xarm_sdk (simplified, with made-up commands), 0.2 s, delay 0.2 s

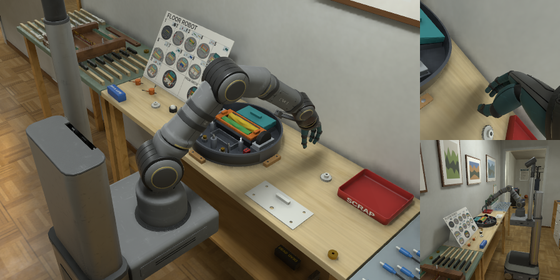R 591 -60 89, 0 0 -100, 100 9 0, 27, tips 13 19 105, 18 59 105, 3 60 105. Base. Camera -392 -712 922, 53 61 -59, 76 -65 1
arm.set_servo_cartesian([591.3, -59.7, 88.7, 180.0, -0.2, 95.2])
arm.set_gripper_position(289)
arm.move_thumb(12.7, 19.3, 104.5)
arm.move_index(17.5, 59.2, 105.0)
arm.move_middle(3.4, 59.5, 104.8)
base.move(0.0, 0.0, 0.0)

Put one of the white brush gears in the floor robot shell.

arm.set_servo_cartesian([583.4, -148.0, 72.8, 180.2, 0.1, 96.4])
arm.set_gripper_position(288)
arm.move_thumb(12.5, 19.3, 104.0)
arm.move_index(17.5, 59.1, 105.1)
arm.move_middle(3.4, 59.4, 104.8)
